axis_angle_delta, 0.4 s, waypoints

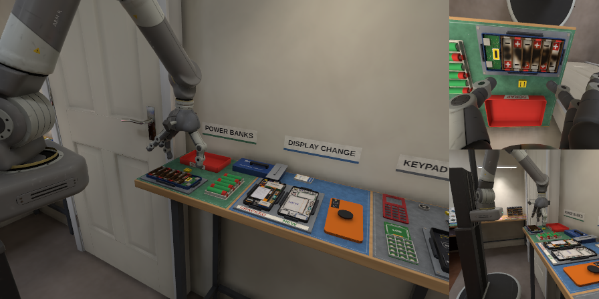R 472 -91 66, -4 5 -100, -16 99 5, 103, tips 0 -69 176, 30 125 157, 0 57 178, -30 124 158. Base. Camera -101 -705 406, 75 56 -35, 61 -79 2

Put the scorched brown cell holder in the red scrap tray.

position: -2.3 -0.1 -0.9; rotation: -0.24 -0.97 0.00 0.7; gripper: 7.2; thumb: 0.0 1.4 -0.1; index: 0.0 0.0 0.0; middle: 0.0 -2.0 -1.3; ring: 0.0 0.1 -0.1
base: 0.0 0.0 0.0
